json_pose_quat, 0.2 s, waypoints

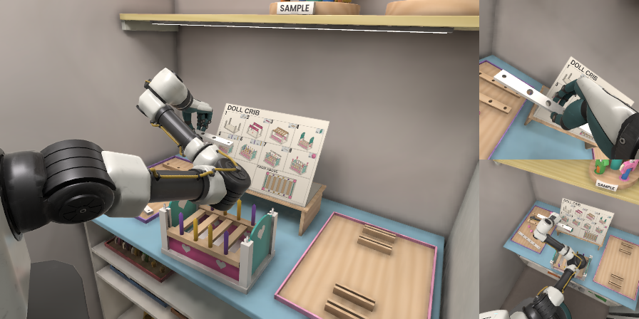R 451 -563 292, 16 -16 -97, 38 -90 21, 18, tips 15 30 124, 24 63 126, 6 63 125, -10 43 56, -22 42 51. Base. Camera -415 -176 601, 77 -50 -40, -53 -85 3
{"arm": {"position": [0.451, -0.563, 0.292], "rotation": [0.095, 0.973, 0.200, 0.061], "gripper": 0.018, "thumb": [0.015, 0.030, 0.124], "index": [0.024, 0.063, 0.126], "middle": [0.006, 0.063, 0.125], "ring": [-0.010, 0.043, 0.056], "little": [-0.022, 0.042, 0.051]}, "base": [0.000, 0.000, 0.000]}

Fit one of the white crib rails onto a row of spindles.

{"arm": {"position": [0.450, -0.562, 0.293], "rotation": [0.095, 0.973, 0.200, 0.062], "gripper": 0.003, "thumb": [0.016, 0.041, 0.121], "index": [0.024, 0.058, 0.124], "middle": [0.006, 0.057, 0.122], "ring": [-0.010, 0.042, 0.056], "little": [-0.021, 0.041, 0.052]}, "base": [-0.061, 0.011, -0.016]}
